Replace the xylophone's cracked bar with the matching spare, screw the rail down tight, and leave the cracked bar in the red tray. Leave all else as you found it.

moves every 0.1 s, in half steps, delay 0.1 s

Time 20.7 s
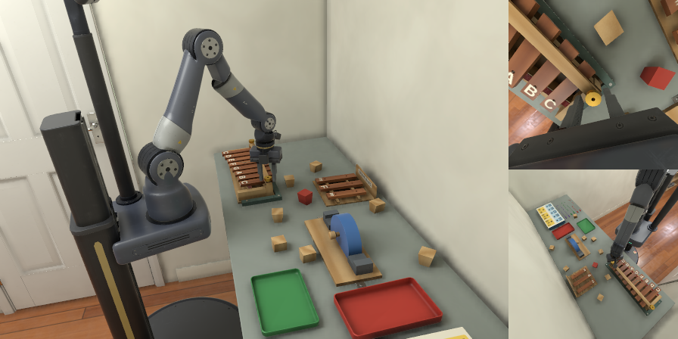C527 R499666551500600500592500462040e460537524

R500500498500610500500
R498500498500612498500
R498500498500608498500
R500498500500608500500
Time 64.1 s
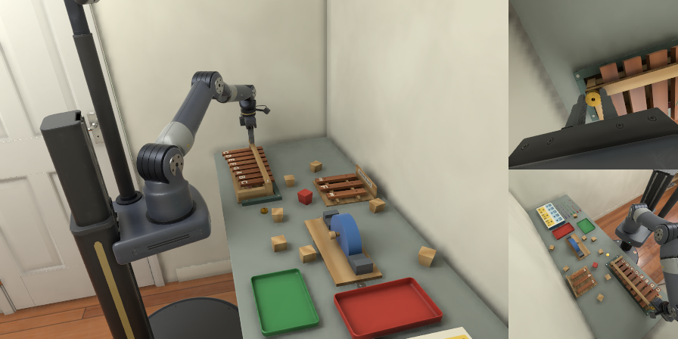C527 R482665647500600500525500403027e452577573

R499498496498388502500
R499498496498388500500
R499498496500390500500
R499498496500392500500
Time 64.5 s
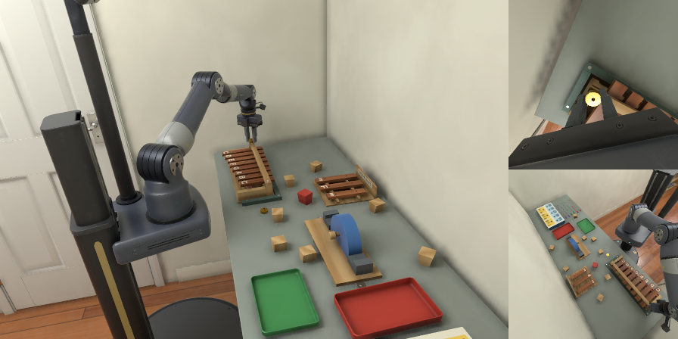C527 R482665647500600500589500454027e452577573

R499498496500390500500
R499498496498392500500
R499498496498388500500
R499498496500390502500
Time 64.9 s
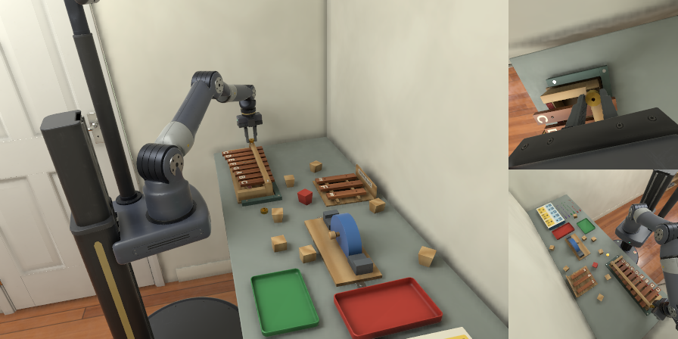C527 R482665647501600500594499533027e451577573

R499498496500390502500
R499498496498390500500
R499498496498388500500
R498498498498390502500
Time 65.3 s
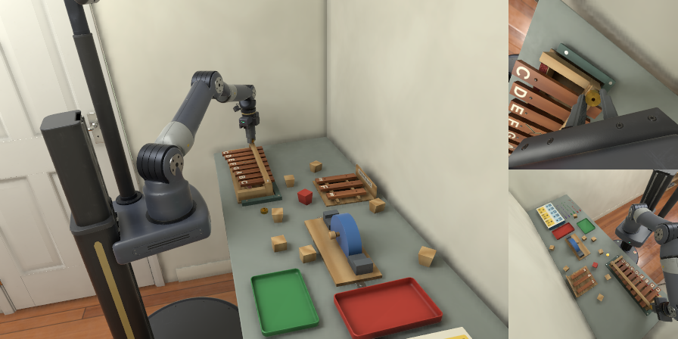C527 R482665647500600501539499592027e452577573

R498498498498392502500
R498498498500390500500
R499498496500390500500
R498498498500398500500
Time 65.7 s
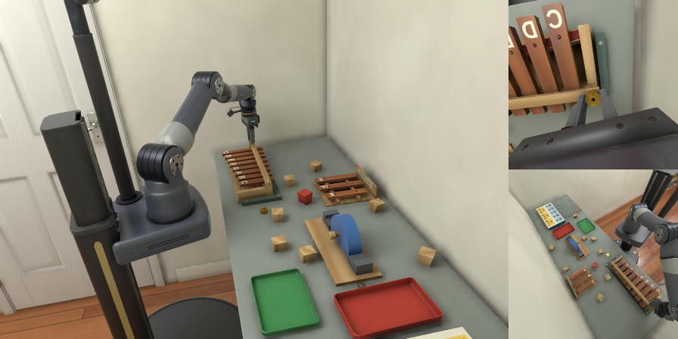C527 R482665647500600500459500591027e452577573

R498498498500436500500
hold
R498498498500496500500
hold
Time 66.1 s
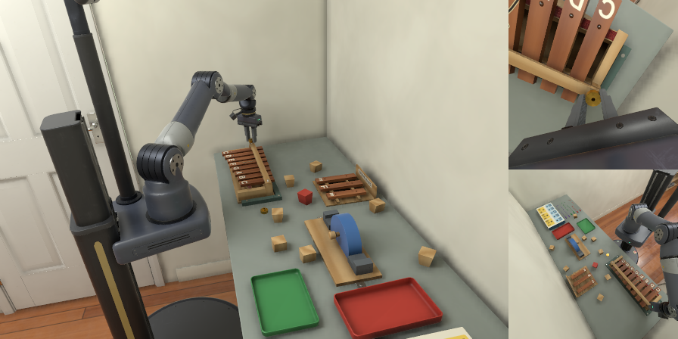C527 R482665647500600500421500561027e452577573

hold
R498498498500546500513
R498498498500594500500
R500498498500610500500
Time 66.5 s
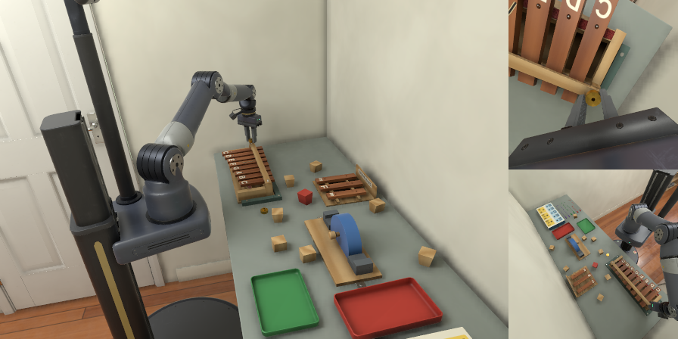C527 R482665647500600500429500570032e452577573

R501498496500608500500
R499498496500608498500
R498496498500610498500
R498496498500608500500
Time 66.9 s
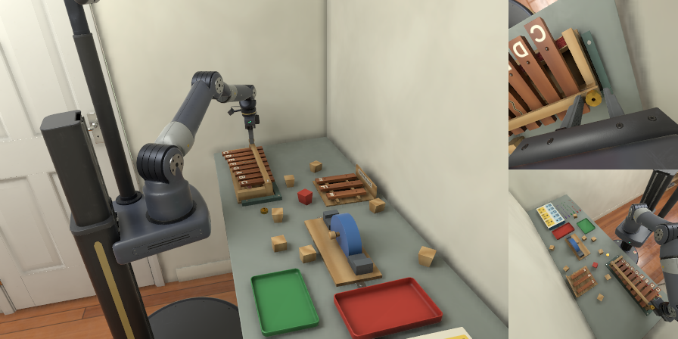C527 R482665647500600500505500600040e452577573

R500498498500610500500
R500500498500610498500
R498498498500610498500
R498498498502610500500
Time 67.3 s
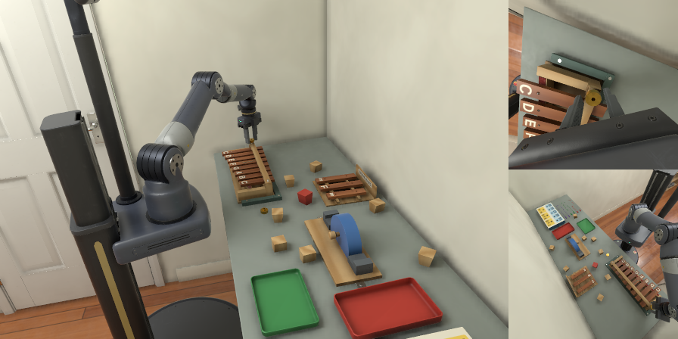C527 R482665647500600500577500564040e452577573

R500498498502610500500
R500498498500610500500
R498498498500612500500
R498498498500610498500
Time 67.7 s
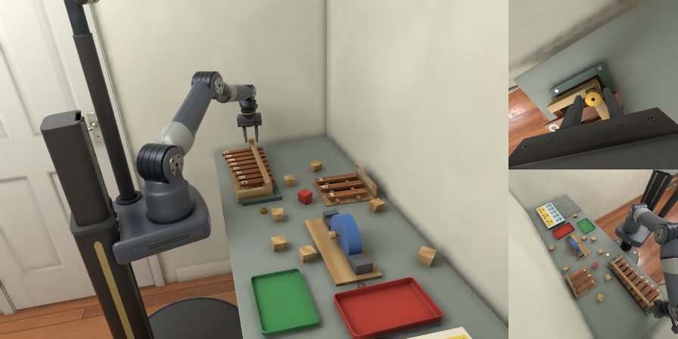C527 R482665647500600500599500487040e452577573

R498498498500610498500
R498498498500610500500
R501498496502610500500
R501498496502608498500
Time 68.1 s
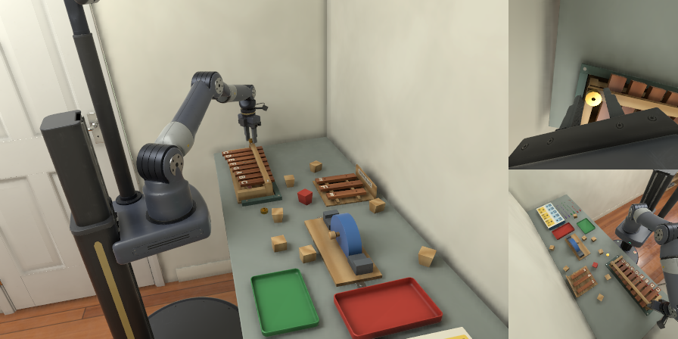C527 R482665647500600500557500418040e452578573

R498496498500610498500
R498498500500612500500
R498498498500610500500
R501498496500608500500
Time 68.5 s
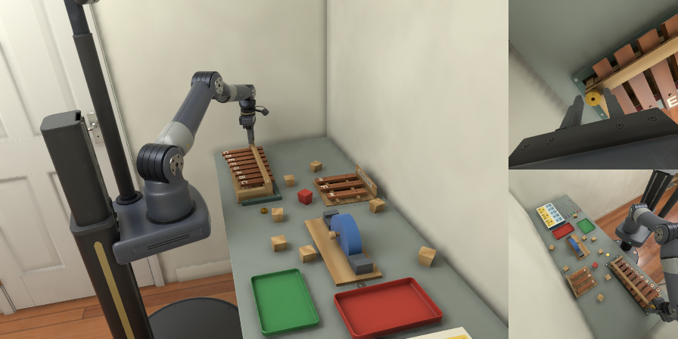C527 R482665647500600500478500402040e452577573

R500498498502610498500
R498498498502612498500
R498498498500604498479
R500498498500562500500
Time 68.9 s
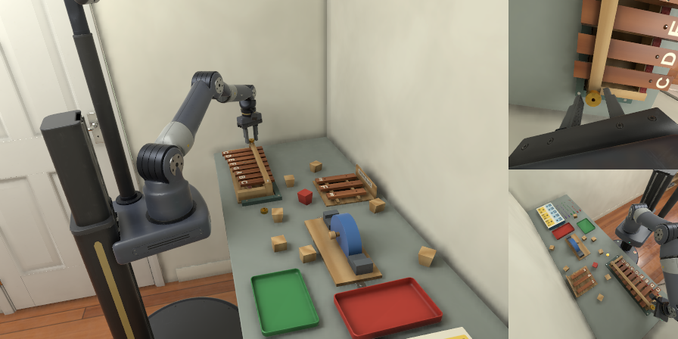C527 R482665647500600500413500451040e452577573

R500498498500516500500
R498498498500460500500
R498496498500416500500
R498496498500398500500
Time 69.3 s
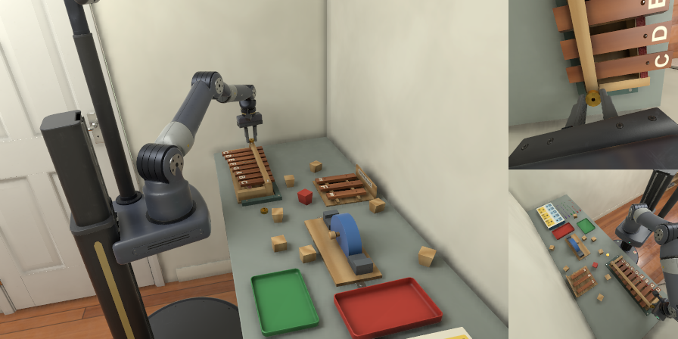C527 R482665647500600500407500464027e452577573

R498498498500396500504
R498496498500398502500
R498496498500398502500
R498496498500396500500
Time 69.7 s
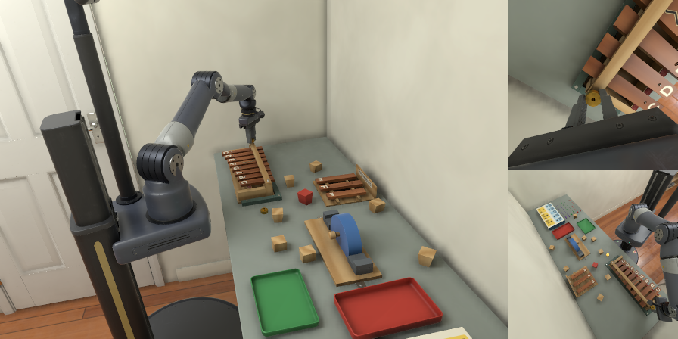C527 R482665647500600500459501409027e452577573

R498496498498396500500
R498496498498394500500
R498498498500394502500
R498498498500394502500
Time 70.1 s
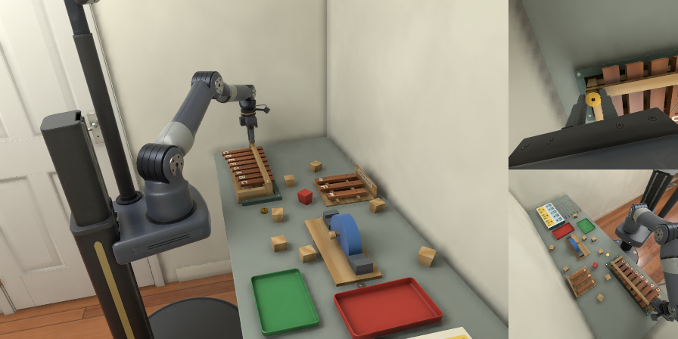C527 R482665647501600500535500406027e452577573

R498498498500396500500
R498498498500398500500
R499498496498396500500
R499498496500394500500
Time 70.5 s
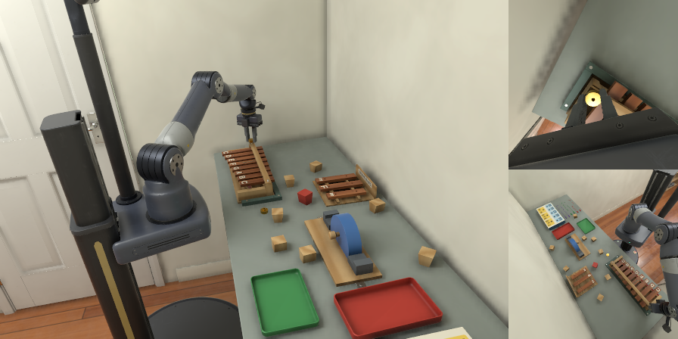C527 R482665647500600500591500458027e452577573

R499498496500396500500
R499498496498394500500
R500498498498396500500
R500498498498396500500
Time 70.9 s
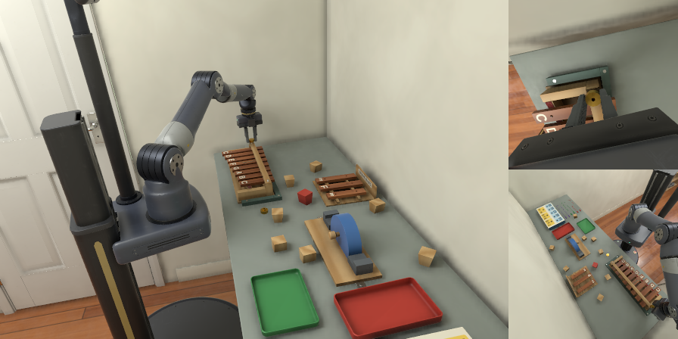C527 R482665647500600501594499535027e451577573

R500498498500396502500
R500498498500396502500
R500498498500396500500
R500496498500396500500
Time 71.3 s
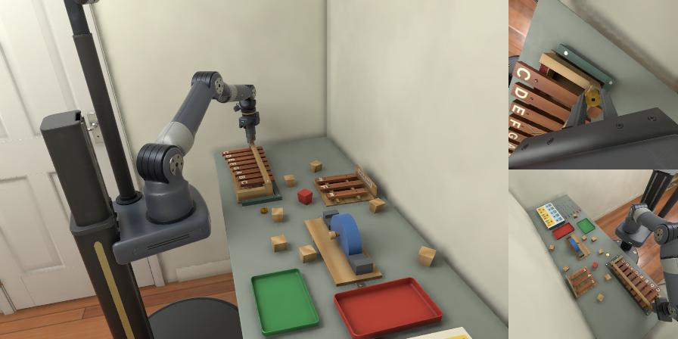C527 R482665647500600500541500591027e452577573

R500496498500396500500
R500498498500396500500
R498498498500404500500
R498494498500440500500
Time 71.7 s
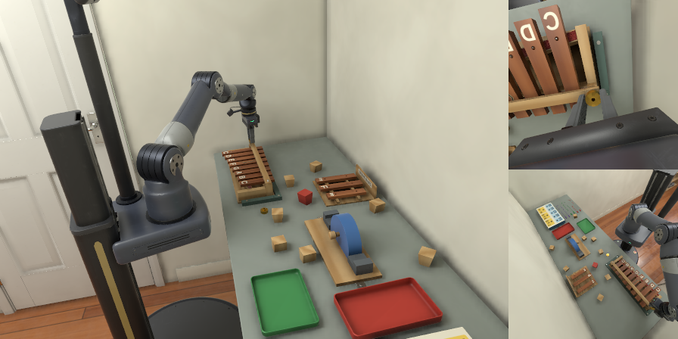C527 R482665647500600500464500593027e452577573

R498492498
hold
hold
hold
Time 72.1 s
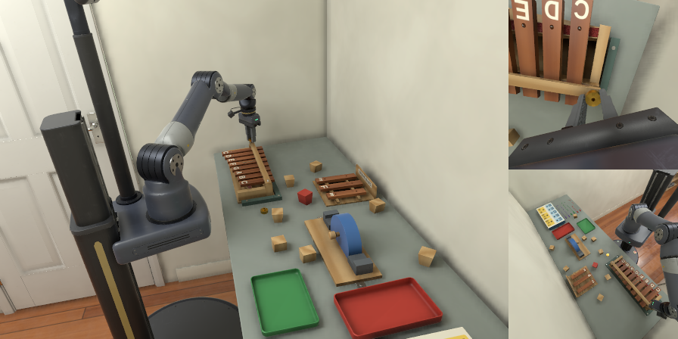C527 R482664647500600500440500580027e452577573

R501488496
R501480494500502500500
R512482478500516500500
R524492457500532500500
R538496433500538500500
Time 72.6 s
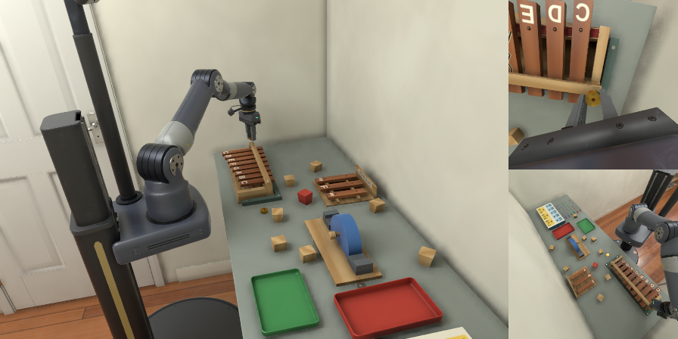C527 R483661646500600500444500583027e452574572

R546498419500538500500
R552498412500538500500
R552498410500538500500
R550496411500538500500
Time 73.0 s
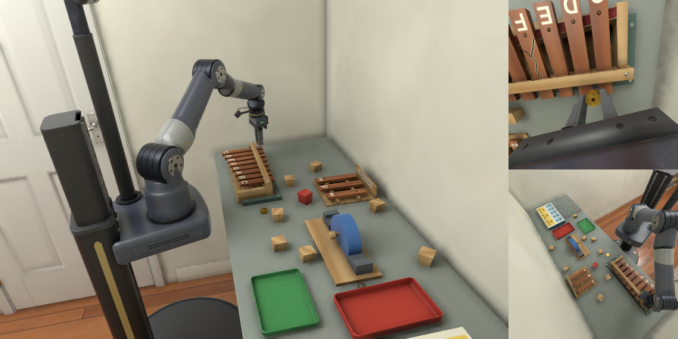C527 R493661629500600500471500596027e457564563

R552498410498538500500
R552508410498538500500
R549520413500538500500
R541538426500538500500
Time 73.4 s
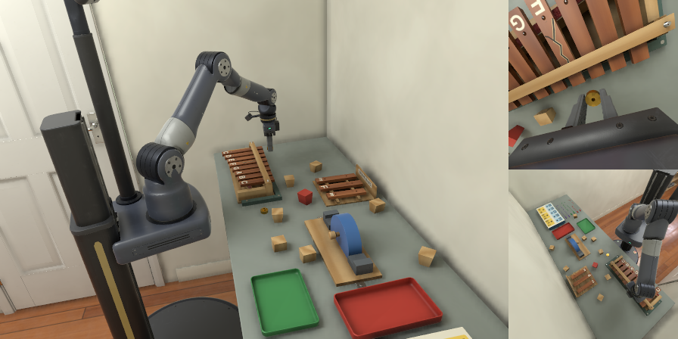C527 R504662610500600500499500600027e462558553

R532554447500538498500
R518564465498538498500
R507560481500536500500
R503548492500522500500
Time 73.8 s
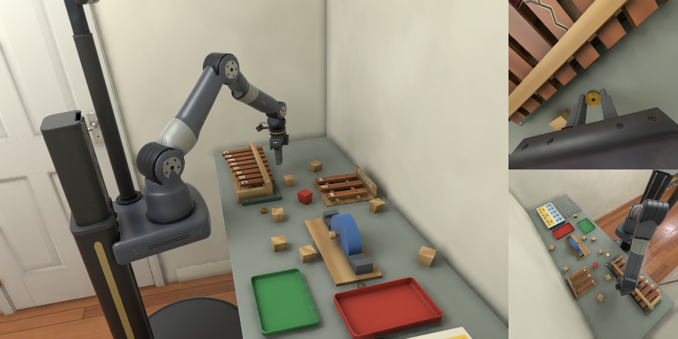C527 R512673598500600500528500596027e469560550

R501534496
R498522498
R498512500
hold
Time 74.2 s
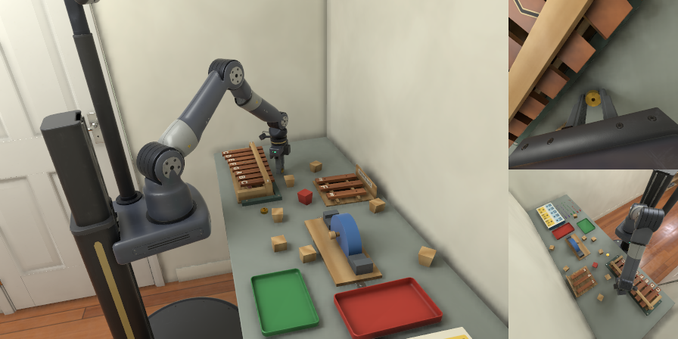C527 R512682597500600500538500593027e471565552

R498500498500500500518
hold
hold
hold
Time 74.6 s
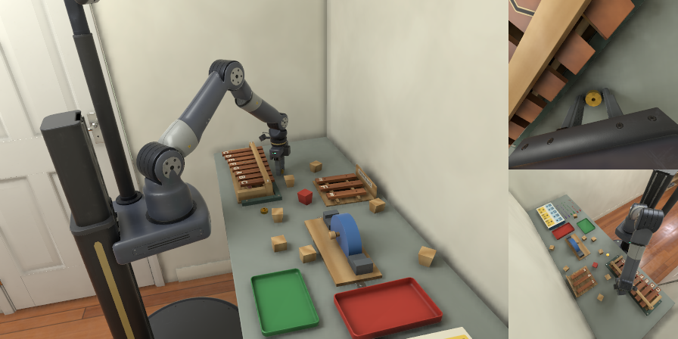C527 R512683598500600500538500593042e472565553

hold
hold
R500492498
R500482498
R500470498
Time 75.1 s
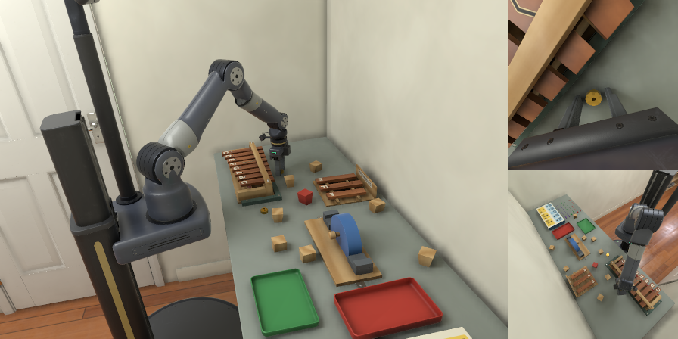C527 R512682598500600500538500593045e472565553

R498466498500504500494
R498464498500516500500
R496464497500530500500
R492458499500536498500
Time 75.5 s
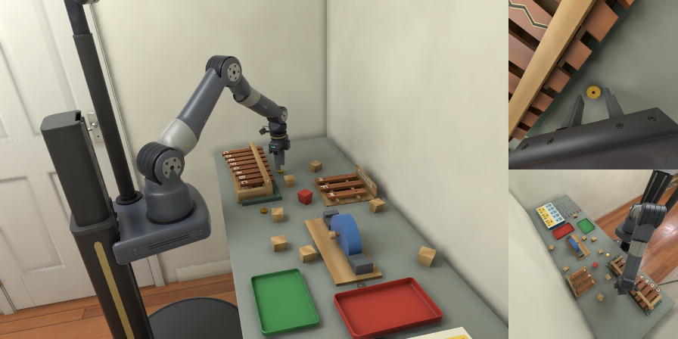C527 R512675598500600500545500589039e470562551

R488456500500536498500
R480456501500538500500
R472460499500540500500
R464470500500538500500
